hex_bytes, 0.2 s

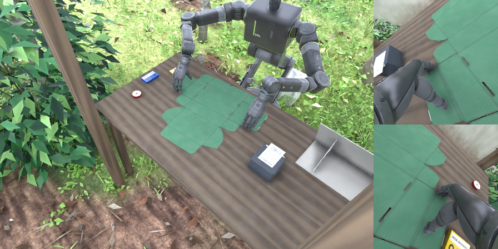R -17 1072 1197, 17 98 8, -60 17 -78, 96, tips 15 -12 123, 21 106 124, 4 106 125, -13 107 122, -28 103 103. L 335 1072 928, 2 98 19, 60 -16 78, 96, tips 15 12 123, 21 -106 124, 4 -106 125, -13 -107 122, -28 -104 102. Base. Camera 1898, -1 77 64, 100 1 0

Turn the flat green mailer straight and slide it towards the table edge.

8057FD7FE8008008000008008008008008008008008008008008008008008008007FB8037FF8008008000008008008008008008008008008008008008008008008007EA80D7FD
